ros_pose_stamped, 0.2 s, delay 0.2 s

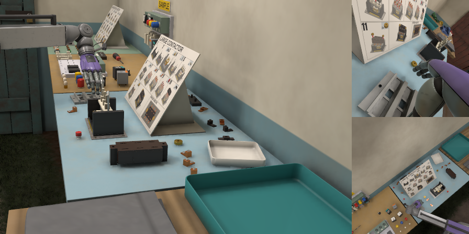R 562 485 50, 0 0 -100, 55 -84 0, 93, tips 15 -19 117, 22 112 114, 4 113 118, -13 114 114, -28 110 93. Base. Camera 987 -987 479, -6 94 -34, 99 8 5
pose: {position: {x: 0.5617, y: 0.4853, z: 0.0497}, orientation: {x: -0.958, y: -0.286, z: 0.001, w: 0.000}}
gripper: {position: 0.0931}
thumb: {thumb_x: 0.0150, thumb_y: -0.0186, thumb_z: 0.1170}
index: {index_x: 0.0219, index_y: 0.1119, index_z: 0.1142}
middle: {middle_x: 0.0039, middle_y: 0.1130, middle_z: 0.1181}
ring: {ring_x: -0.0126, ring_y: 0.1141, ring_z: 0.1144}
little: {little_x: -0.0285, little_y: 0.1096, little_z: 0.0927}
base: {forward: 0.0000, left: 0.0000, turn_left: 0.000}

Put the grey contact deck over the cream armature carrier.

pose: {position: {x: 0.5569, y: 0.4983, z: 0.0419}, orientation: {x: -0.966, y: -0.258, z: 0.003, w: 0.002}}
thumb: {thumb_x: 0.0150, thumb_y: -0.0186, thumb_z: 0.1169}
index: {index_x: 0.0208, index_y: 0.1119, index_z: 0.1142}
middle: {middle_x: 0.0039, middle_y: 0.1139, middle_z: 0.1182}
little: {little_x: -0.0284, little_y: 0.1097, little_z: 0.0930}
